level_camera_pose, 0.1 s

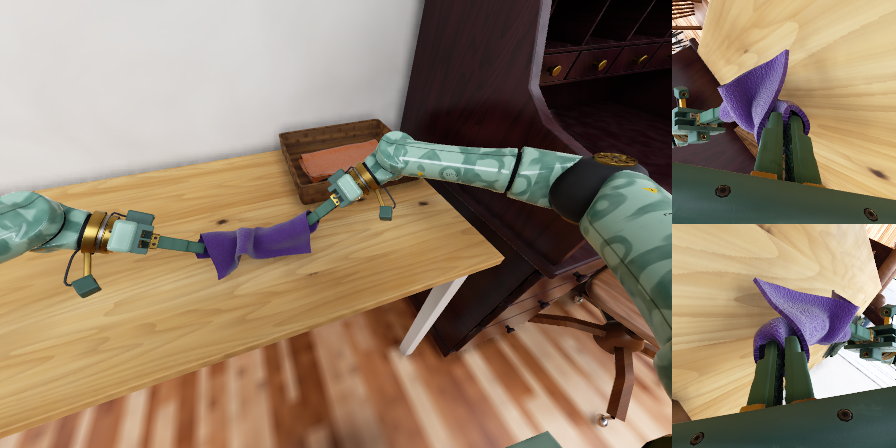R -50 364 371, -78 57 -25, -20 -61 -77, 5. L -270 367 293, 78 57 25, -61 61 50, 4. Base. Head -14 46. Camera 1237, 0 72 70, 100 0 0
R488591343422557475480439423005 L433592323578557525439561550004 B500500500 E500500

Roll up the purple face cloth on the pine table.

R489593340422557474477436427000 L433594320578558524438564546000 E501500
